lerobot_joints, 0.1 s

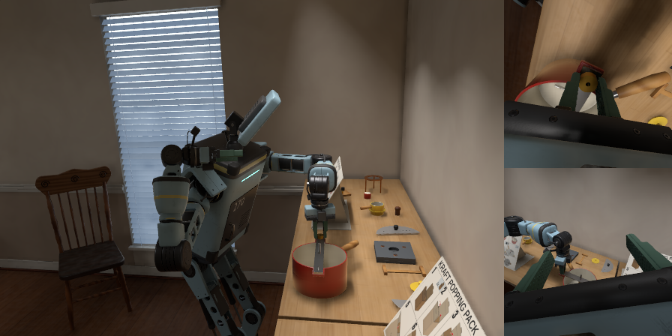R joints 60 63 50 140 -70 87 9, 255 -320 525, 81 58 -7, 57 -74 35, 110. L joints 109 5 -88 86 -91 93 -161, 455 -45 149, 1 1 -100, 88 47 1, 25. Torso joints 466. Base. Camera 872 -1453 838, -43 86 -27, 90 43 -5
{"right_j1.pos": 59.8, "right_j2.pos": 63.1, "right_j3.pos": 49.8, "right_j4.pos": 140.1, "right_j5.pos": -69.7, "right_j6.pos": 87.3, "right_j7.pos": 9.0, "right_grip.pos": 100, "left_j1.pos": 108.5, "left_j2.pos": 5.1, "left_j3.pos": -87.6, "left_j4.pos": 86.0, "left_j5.pos": -90.8, "left_j6.pos": 92.7, "left_j7.pos": -161.3, "left_grip.pos": 23, "t1.pos": 466.1, "forward.pos": 0.0, "left.pos": 0.0, "turn_left.pos": 0.0}

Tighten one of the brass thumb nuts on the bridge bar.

{"right_j1.pos": 59.7, "right_j2.pos": 63.0, "right_j3.pos": 49.8, "right_j4.pos": 140.2, "right_j5.pos": -69.8, "right_j6.pos": 87.4, "right_j7.pos": 9.0, "right_grip.pos": 100, "left_j1.pos": 108.6, "left_j2.pos": 5.1, "left_j3.pos": -87.5, "left_j4.pos": 86.0, "left_j5.pos": -90.7, "left_j6.pos": 92.8, "left_j7.pos": -161.9, "left_grip.pos": 33, "t1.pos": 466.3, "forward.pos": 0.0, "left.pos": 0.0, "turn_left.pos": 0.0}
